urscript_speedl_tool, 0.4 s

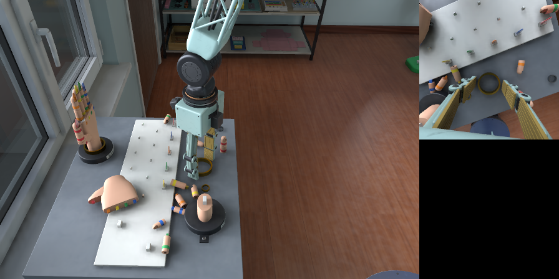R -21 738 704, 0 100 0, 51 0 86, 82. Base. Camera 1544, 0 67 74, 100 -1 0

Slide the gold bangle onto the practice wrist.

speedl(in_tool([-0.001, 0.000, 0.000, 0.00, 0.00, 0.00]), a=5)
rq_move(193)
set_base([0.000, 0.000, 0.000])
